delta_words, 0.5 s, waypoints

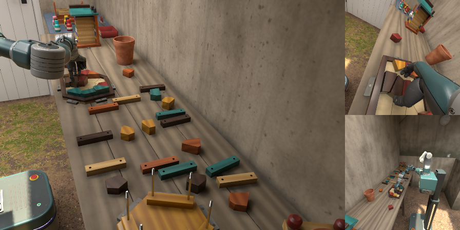R -434 572 1239, 0 100 -1, -4 1 100, 62, tips 15 8 124, 23 85 125, 6 85 125, -10 39 64, -21 39 58. Base. Camera 625, 3 52 85, 100 -5 0

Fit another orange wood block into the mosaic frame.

R right 6 up 24 away 5 cw 2 open 10t500495500i500505500m500506500r500500502l500501501 B500500500
